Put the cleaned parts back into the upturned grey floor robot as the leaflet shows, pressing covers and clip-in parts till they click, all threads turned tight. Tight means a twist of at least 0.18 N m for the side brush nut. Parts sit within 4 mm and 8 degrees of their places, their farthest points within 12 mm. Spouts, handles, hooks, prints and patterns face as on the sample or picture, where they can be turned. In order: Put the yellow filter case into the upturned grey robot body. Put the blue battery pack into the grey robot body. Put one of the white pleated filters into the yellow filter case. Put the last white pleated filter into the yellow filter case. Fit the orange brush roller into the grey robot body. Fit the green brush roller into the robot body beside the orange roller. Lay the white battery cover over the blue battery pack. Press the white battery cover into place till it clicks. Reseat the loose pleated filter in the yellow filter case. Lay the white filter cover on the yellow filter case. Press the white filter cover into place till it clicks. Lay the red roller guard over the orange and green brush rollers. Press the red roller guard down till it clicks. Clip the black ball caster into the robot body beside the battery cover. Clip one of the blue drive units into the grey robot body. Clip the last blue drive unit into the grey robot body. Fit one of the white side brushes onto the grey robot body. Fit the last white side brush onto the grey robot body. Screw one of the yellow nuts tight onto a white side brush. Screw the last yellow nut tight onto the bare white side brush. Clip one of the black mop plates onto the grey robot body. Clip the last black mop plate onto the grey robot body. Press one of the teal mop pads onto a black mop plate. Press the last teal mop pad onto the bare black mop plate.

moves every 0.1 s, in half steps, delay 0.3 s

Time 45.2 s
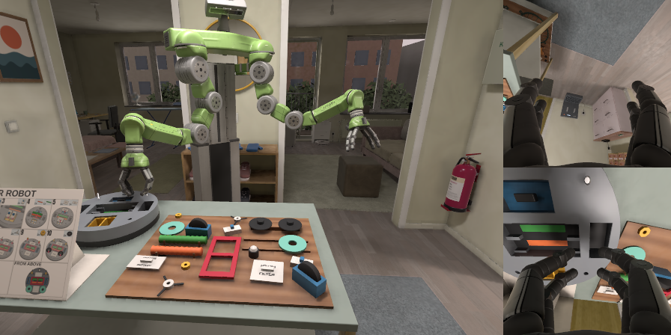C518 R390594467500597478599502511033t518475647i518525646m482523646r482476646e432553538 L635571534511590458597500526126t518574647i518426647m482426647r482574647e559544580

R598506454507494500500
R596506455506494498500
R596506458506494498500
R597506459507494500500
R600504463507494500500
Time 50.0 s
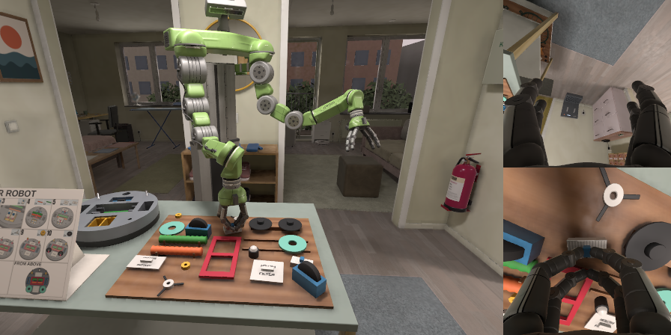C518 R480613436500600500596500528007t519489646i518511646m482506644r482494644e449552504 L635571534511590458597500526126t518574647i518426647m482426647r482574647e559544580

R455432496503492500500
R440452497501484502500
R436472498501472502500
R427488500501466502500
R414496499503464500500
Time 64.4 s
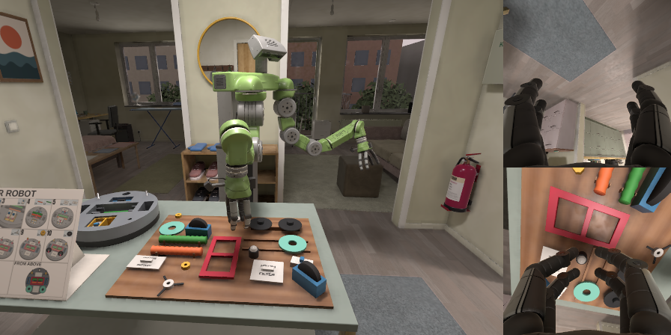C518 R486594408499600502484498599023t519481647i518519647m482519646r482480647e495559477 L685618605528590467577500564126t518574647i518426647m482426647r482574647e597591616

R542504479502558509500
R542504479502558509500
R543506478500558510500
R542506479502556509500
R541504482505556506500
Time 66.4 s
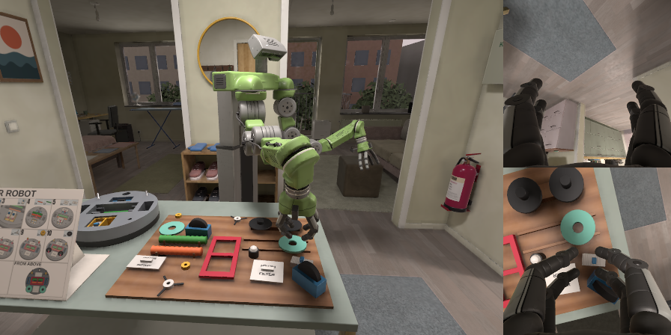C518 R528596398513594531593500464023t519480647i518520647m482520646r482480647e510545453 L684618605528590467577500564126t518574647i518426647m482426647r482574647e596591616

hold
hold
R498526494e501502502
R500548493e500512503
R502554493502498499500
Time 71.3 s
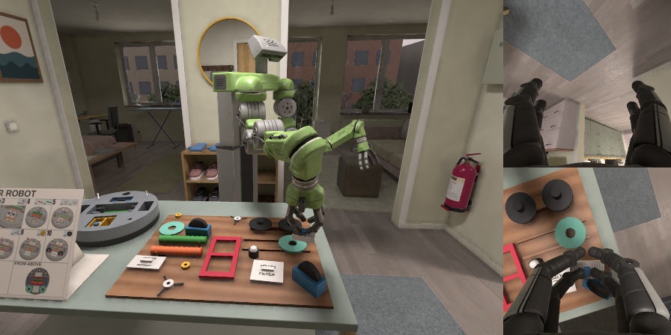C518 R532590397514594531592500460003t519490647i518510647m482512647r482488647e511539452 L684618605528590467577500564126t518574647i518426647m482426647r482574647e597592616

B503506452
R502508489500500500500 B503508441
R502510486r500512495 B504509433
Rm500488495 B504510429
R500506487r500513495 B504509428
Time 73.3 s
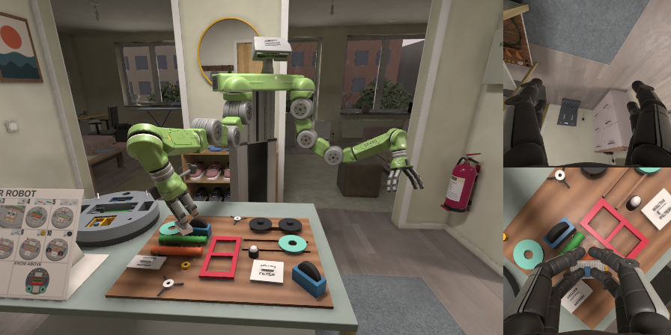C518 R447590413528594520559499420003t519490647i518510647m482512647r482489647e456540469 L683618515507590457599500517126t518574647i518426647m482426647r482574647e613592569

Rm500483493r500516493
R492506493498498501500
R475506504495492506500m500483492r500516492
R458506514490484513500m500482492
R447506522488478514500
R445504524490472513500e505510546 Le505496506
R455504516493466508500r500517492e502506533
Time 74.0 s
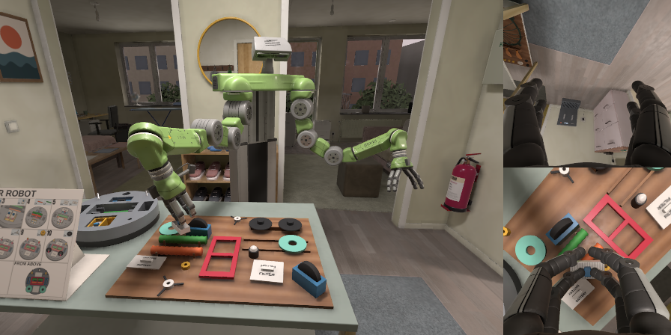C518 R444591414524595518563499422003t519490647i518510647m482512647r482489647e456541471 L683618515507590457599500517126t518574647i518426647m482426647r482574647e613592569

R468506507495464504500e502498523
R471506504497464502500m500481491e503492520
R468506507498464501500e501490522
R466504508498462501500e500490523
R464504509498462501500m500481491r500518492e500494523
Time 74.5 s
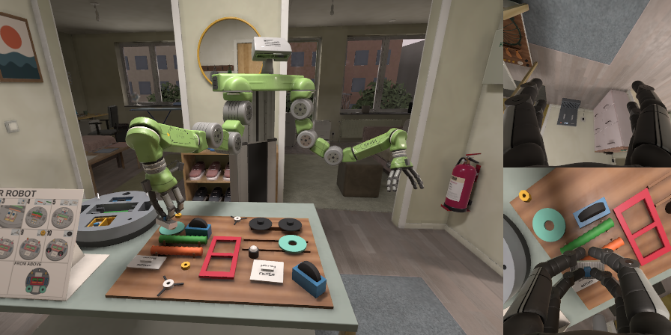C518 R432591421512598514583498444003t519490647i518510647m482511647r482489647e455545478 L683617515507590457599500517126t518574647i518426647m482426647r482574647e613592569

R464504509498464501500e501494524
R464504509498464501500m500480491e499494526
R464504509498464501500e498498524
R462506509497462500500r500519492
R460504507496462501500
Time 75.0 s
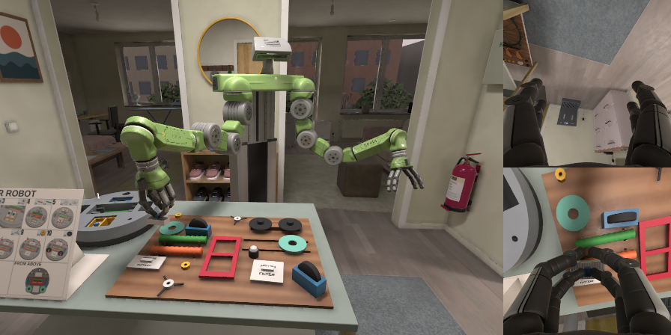C518 R423590425505599514597498476003t519490647i518510647m482511647r482489647e453545480 L683617515507590457599500517126t518574647i518426647m482426647r482574647e613592569

R460504510497464502500m500480490r500519491e496500525 Le505496506
R462504509498464501500e498502524 Le503496508
R462504509498464501500m500479490r500520491e495502524 Le503496508
R460504507498464501500e495502524 Le503496508
R460506507500464503500
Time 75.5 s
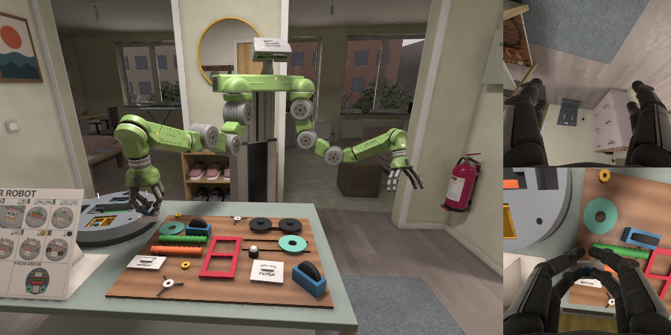C518 R413590429500599512599499511003t519490647i518510647m482511647r482489647e451547483 L683617515507590457599500517126t518574647i518426647m482426647r482574647e613592568

R460506507501462504500r500520490
R460506507504462505500r500521490
R462504506505464506500e499500516 Le503496508
R462504506505464506500e500502517
R459506506505464506500e500498520
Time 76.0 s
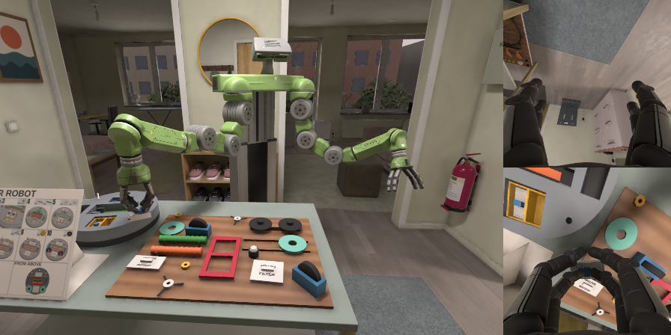C518 R403590433494599511590501544003t519490647i518510647m482511647r482489647e448548485 L683617515507590457599500517126t518574647i518426647m482426647r482574647e613592569

R459504506505464506500m500478490e500496520
R459504506505464506500r500522490e501498522
R458504507505464506500r500522489e497508520 Le505496506
R456504505505464506500m500478489e496514518 Le503494508
R457506502503464508500
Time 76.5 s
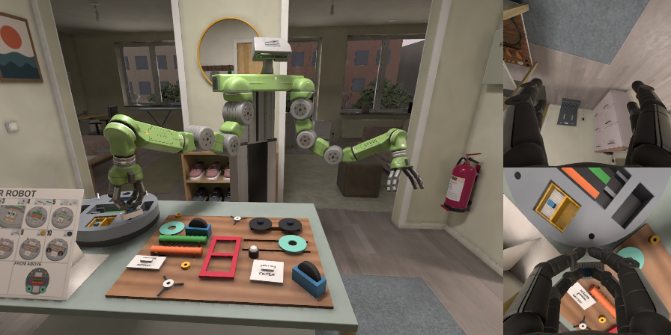C518 R393590436484598511569503572003t519490647i518510647m482511647r482489647e446549487 L683618515507590457599500517126t518574647i518426647m482426647r482574647e613591569

R456506505503464508500
R455504506505464506500r500523489
R456504505505464506500
R458504504505464506500m500477489
R464506505505464506500m500477488r500523488
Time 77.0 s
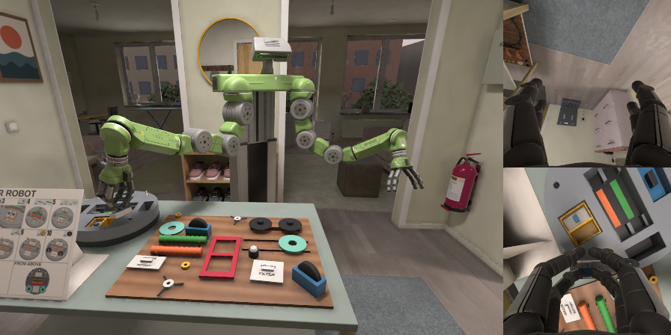C518 R381590439475597508540503591003t519490647i518510647m482511647r482489647e443552489 L683617515507590457599500517126t518574647i518426647m482426647r482574647e613591569

R470506503505466506500
R476506501505466506500r500524488
R478512501504468505500
R470526503501480504500
R462534503
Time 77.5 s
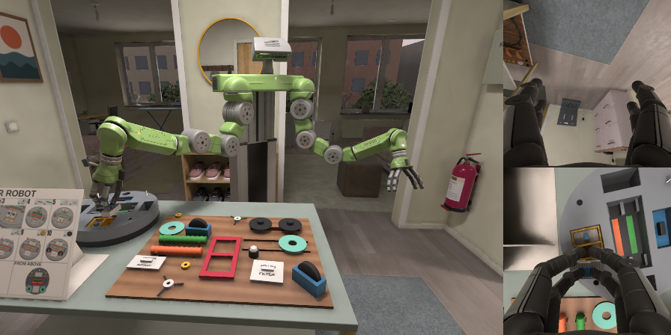C518 R372590441468595502508500600003t519490647i518510647m482511647r482489647e441553492 L683617515507590457599500517126t518574647i518426647m482426647r482574647e613591569

R476528501500498500500
Rm500476488
R496504495
Rr500525487
Rm500476487
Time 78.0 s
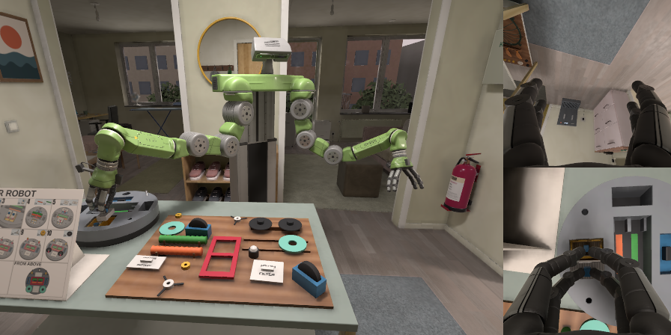C518 R366596442466594499495499600003t519490647i518510647m482511647r482489647e439556494 L683617515507590457599500517126t518574647i518426647m482426647r482574647e613591569

hold
hold
R495506496
Rr500526487
hold
Rr500526486
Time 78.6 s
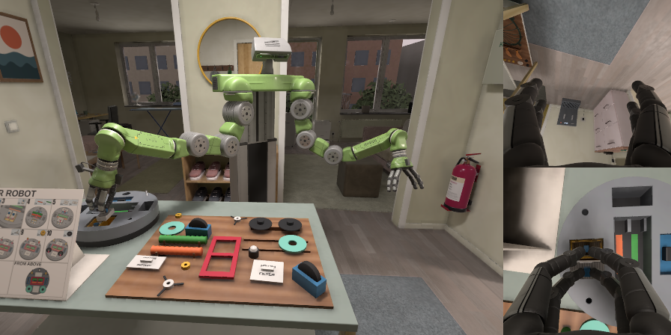C518 R366595442466594499495499600003t519490647i518510647m482511647r482489647e439556494 L683617515507590457599500517126t518574647i518426647m482426647r482574647e613591569

Rm500475487
hold
R496506495501500502500
R499510496501500504500r500527486
R501512494501500504500
R501512494502500506500
R501512494500500507500m500475486
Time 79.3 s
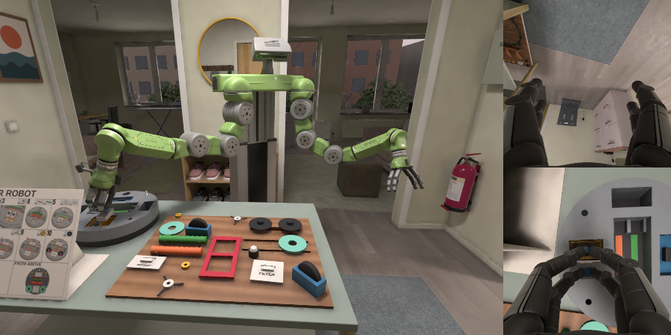C518 R366596442465594499495499600003t519490647i518510647m482511647r482489647e439557494 L683617515507590457599500517126t518574647i518426647m482426647r482574647e613591569

R502514496500500507500r500527485
R502512496502500506500
R499514496502500506500r500528485
R499514496502500506500m500474486
R501514494501498504500
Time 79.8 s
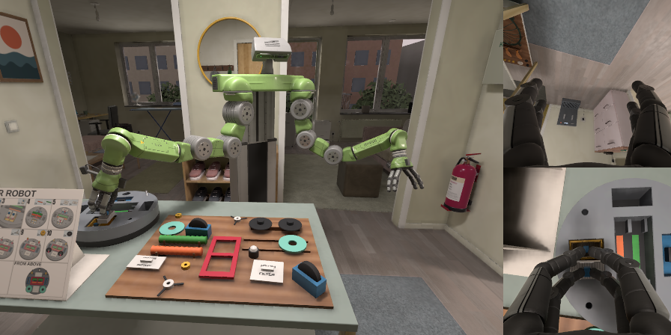C518 R367598442459591499495498600003t519490647i518510647m482511647r482489647e442560495 L683617515507590457599500517126t518574647i518426647m482426647r482574647e613591569

R501510494501498504500
hold
hold
hold
Rr500529485
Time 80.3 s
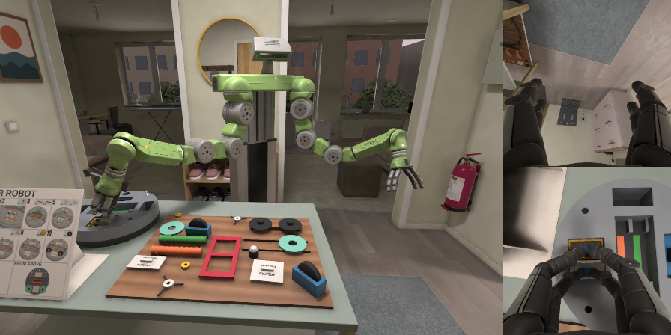C518 R367600442455589500494497600003t519490647i518510647m482511647r482489647e444564495 L683617515507590457599500517126t518574647i518426647m482426647r482574647e613591569

R498506497501500502500
R499508496r500529484
R499512496500498503500
R498516497m500473485
R498520497501500502500
R496524495
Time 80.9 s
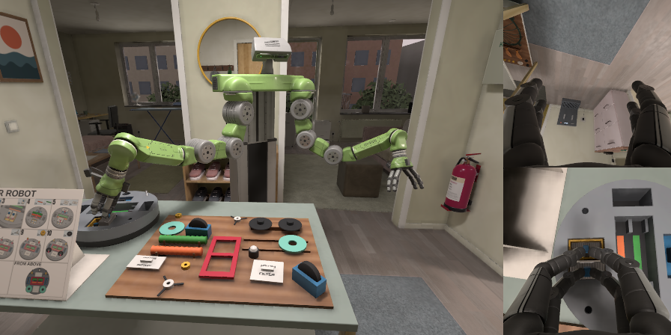C518 R367600442454589500494497600003t519490647i518510647m482511647r482489647e445564496 L683617515507590457599500517126t518574647i518426647m482426647r482574647e613591569

hold
R498514497
hold
Rr500530483
R498514497
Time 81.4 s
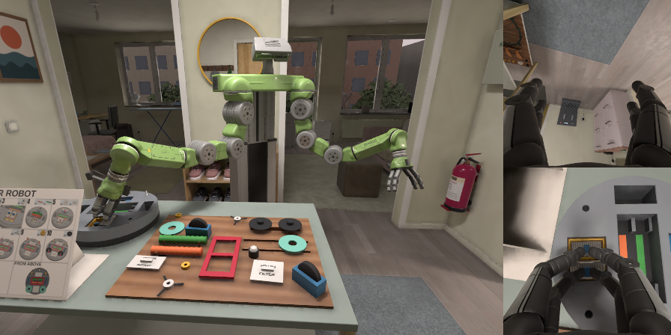C518 R367603442453588500493497600003t519490647i518510647m482511646r482489647e445566496 L683618515507590457599500517126t518574647i518426647m482426647r482574647e613591569

R498528497m500473485
R498542497
R498546497
R498542497m500472485r500530483
R498532497
hold
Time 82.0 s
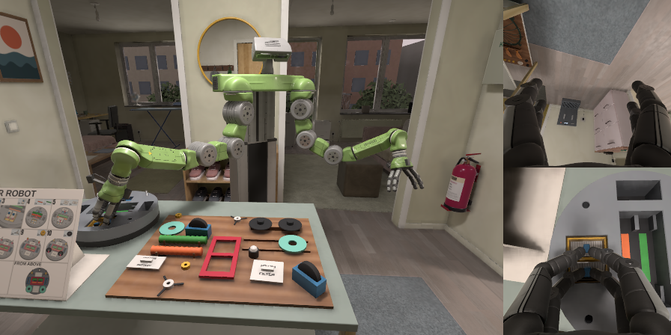C518 R367606442453588500493497600003t519490647i518510647m482511647r482489647e446568496 L683618515507590457599500517126t518574647i518426647m482426647r482574647e613591569

hold
Rm500471485
Rt500497500i500503500m500473486r500527485
Rt500493500i500507500m500478487r500522486
Rm500479487r500521487
Rr500520487
Rm500480489r500518489
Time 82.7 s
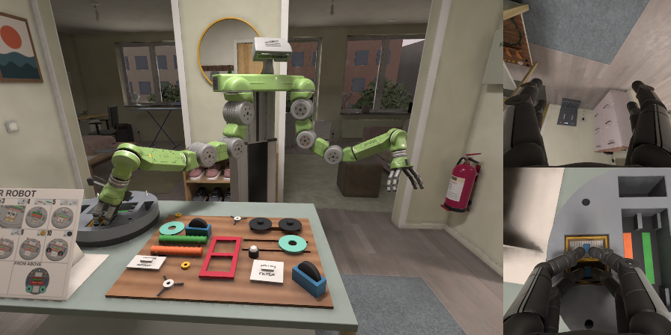C518 R367608442452588499493497600004t519490647i518510647m482511647r482490646e445569496 L683618515507590457599500517126t518574647i518426647m482426647r482574647e613591569

Rm500481490r500517490
R502518496m500482490r500516490
R508490494m500483491r500515491
R518456491r500515492
R544434485501500494500m500484492r500514493
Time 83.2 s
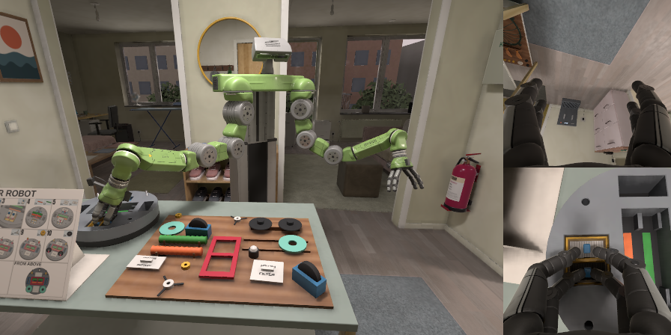C518 R367608442453588499493497600017t519484647i518516647m482511645r482490644e445569497 L683618515507590457599500517126t518574647i518426647m482426647r482574647e613591569

R574436482500504487500m500485493r500513494
R589458478500506483500m500499500r500497502
R592484473500506477500m500508503r500490504
R594502469500508477500m500510504r500489504
R595504463500508477500r500492503
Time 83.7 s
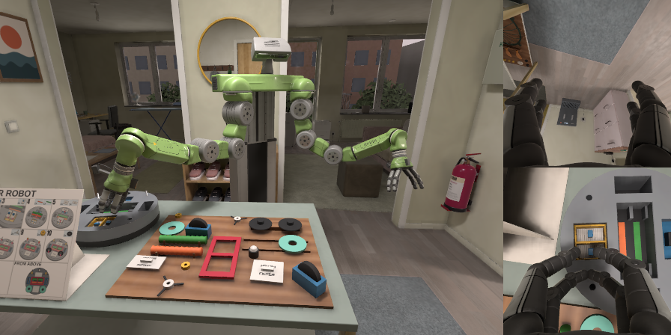C518 R379595440458591500495497600017t519484647i518517647m482506642r482495642e448564496 L684618516507590457599500517126t518574647i518426647m482426647r482574647e613591569

R596504458500506477500
R595502453499506478500
R593504447499506478500
R590506443499506478500
R583508440498506477500
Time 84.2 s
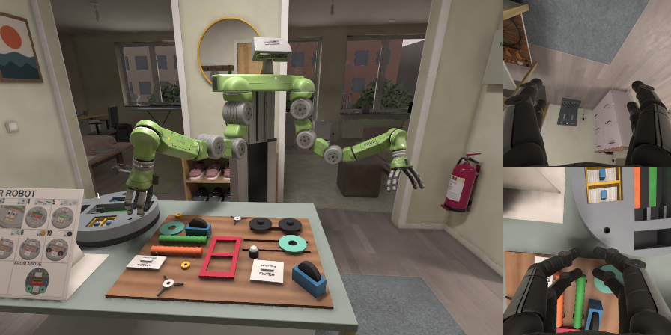C518 R405594432476597501500499600017t519484647i518517647m482516646r482484646e455559492 L683617515507590457599500517126t518574647i518426647m482426647r482574647e613591569

R577516439498508477500
R566534445497506482500
R554552455498504487500
R534566469
R516568481
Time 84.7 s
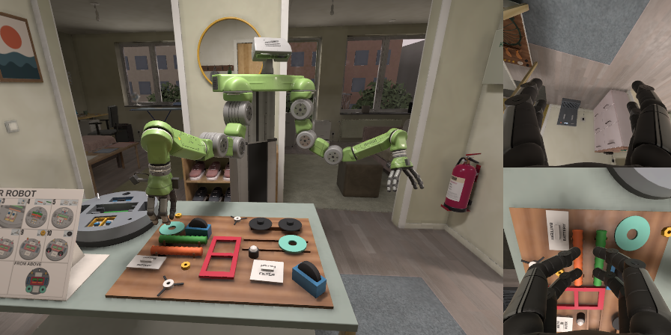C518 R429596418495600501507499600017t519484647i518517647m482516646r482484646e459555484 L683617515507590457599500517126t518574647i518426647m482426647r482574647e613591569

R503548490e509518516
hold
hold
hold
hold
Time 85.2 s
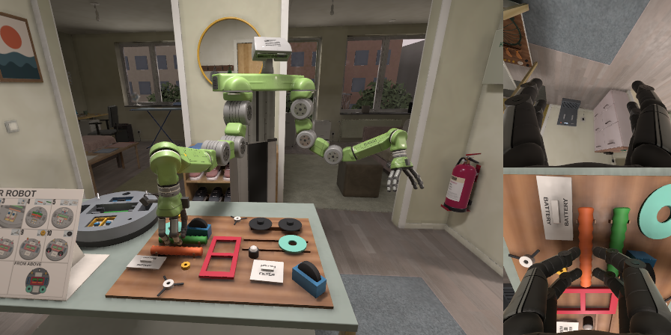C518 R436608413500600500508500600017t519484647i518517647m482516646r482484646e462563481 L683617515507590457599500517126t518574647i518426647m482426647r482574647e613590569

hold
R500506493
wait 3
R498528494500504500500t500494500i500506500m500506500r500494500e505496514 Le508512504
R498550491500508500500t500491500i500509500m500509500r500491500
R498554491
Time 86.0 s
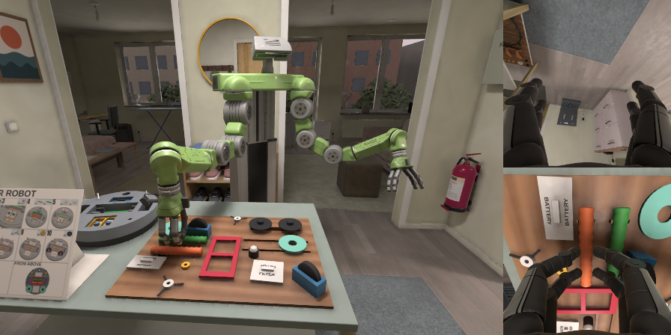C518 R436608413500600500508500600017t519484647i518517647m482516646r482484646e462563481 L683617515507590457599500517126t518574647i518426647m482426647r482574647e612590569

R497542492
R496530495
hold
hold
hold
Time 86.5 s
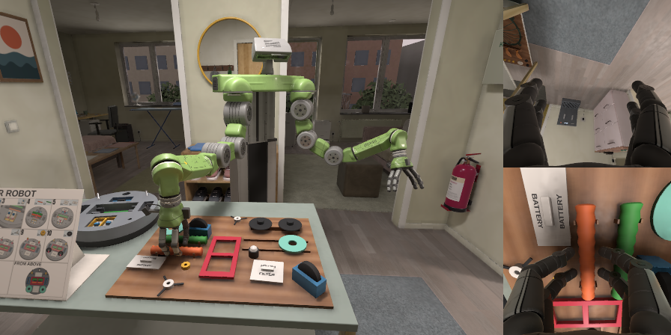C518 R436618413500600500511500599034t519475647i518525647m482524646r482476646e462566482 L683617515507590457599500517126t518574647i518426647m482426647r482574647e613592568

Rt500502500i500497500m500498500r500502500
Rt500504500i500495500m500495500r500504500
Rt500504500i500495500r500504500
Rt500504500i500495500m500495500r500504500
Rt500504500i500495500m500495500r500504500
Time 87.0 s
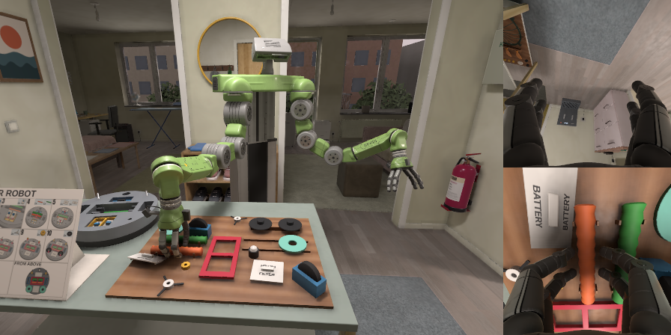C518 R436618413500600500511500599033t519476646i518525647m482525646r482475646e462566482 L683618515507590457599500517126t518574647i518426647m482426647r482574647e613592568

Rt500499500i500499500m500500501r500504500
Rt500501500i500497499m500498500r500502500
Rt500505498i500492497m500492497r500506498
Rt500509497i500486495m500487495r500511496
Rt500510497i500485495m500486495r500514495
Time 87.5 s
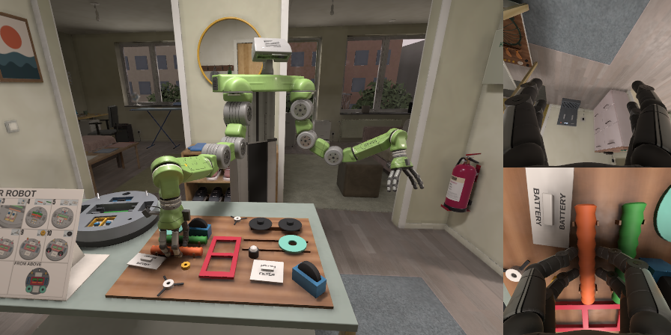C518 R436618413500600500511500599025t519479647i518521647m482521647r482480647e462566482 L683617515507590457599500517126t518574647i518426647m482426647r482574647e613592568

R498500494
R498474494i500487496m500488496
R498446494
R492424499e499468506 Le505496506
R482418506
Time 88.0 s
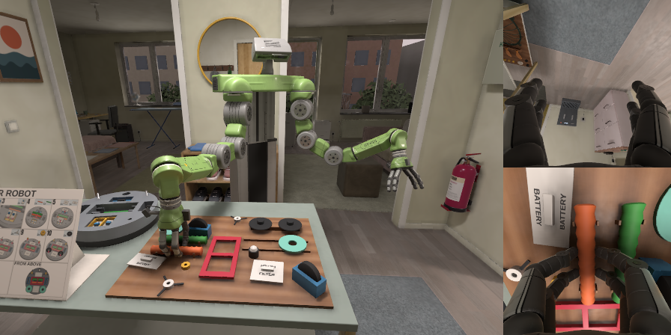C518 R436618413500600500511500599022t519481647i518519646m482519646r482481646e462566482 L683617515507590457599500517126t518574647i518426647m482426647r482574647e613592569

R466424518499498498500
R448436531494498499500
R432458543490496500500
R421480552487492500500
R416494555487492500500
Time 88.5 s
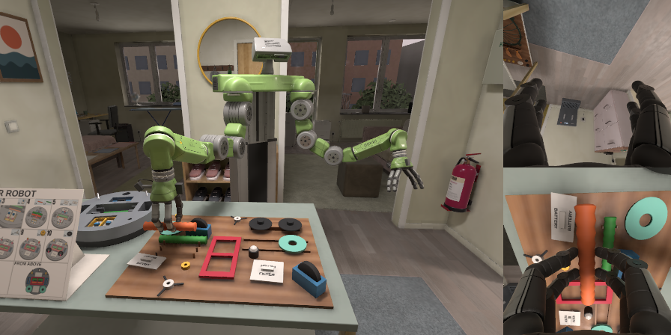C518 R431596416500600498510502599022t519481647i518519647m482519646r482481646e460557482 L683618515507590457599500517126t518574647i518426647m482426647r482574647e613592569

R415502554488494501500
R415506554488494501500
R414506555488494501500
R412504556487494502500
R415506557488494501500
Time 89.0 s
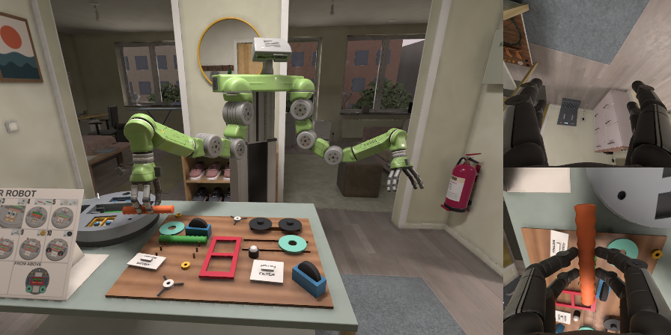C518 R410591431500599485504515599022t519481647i518519647m482519646r482481646e452558494 L683617515507590457599500517126t518574647i518426647m482426647r482574647e613592569

R415506557487494500500
R415506557487494500500
R413504558488494501500
R415506557488496501500
R418514554486494501500
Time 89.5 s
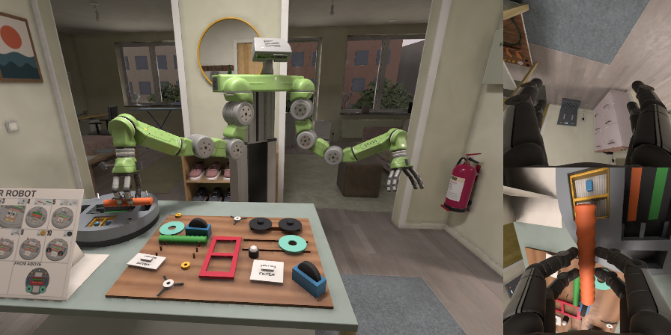C518 R387592447501596473499527596022t519481647i518519647m482519646r482481646e443561505 L683617515507590457599500517126t518574647i518426647m482426647r482574647e613591568

R424524549487494500500
R445542534493496500500
R468554517
R486540505
R496516498500502500500
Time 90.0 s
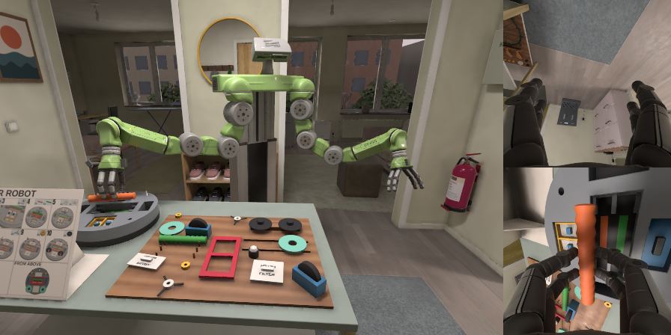C518 R366594462503592462494538592022t519481647i518519647m482519646r482481646e430561514 L683617515507590457599500517126t518574647i518426647m482426647r482574647e613591568

hold
hold
hold
hold
hold
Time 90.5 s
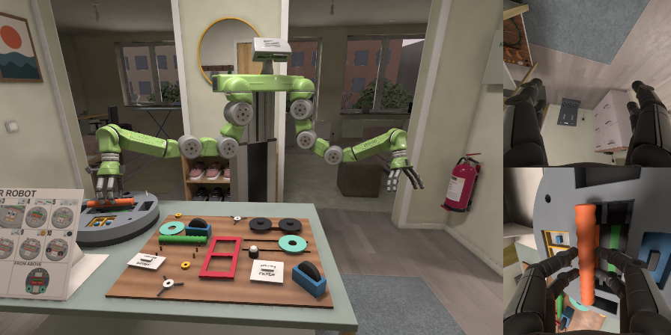C518 R364600464503592461494539592022t519481647i518519647m482519646r482481646e429564516 L683618515507590457599500517126t518574647i518426647m482426647r482574647e613591568

R496504498
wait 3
R496512495
R495522496500498500500
R496530495
R496534495
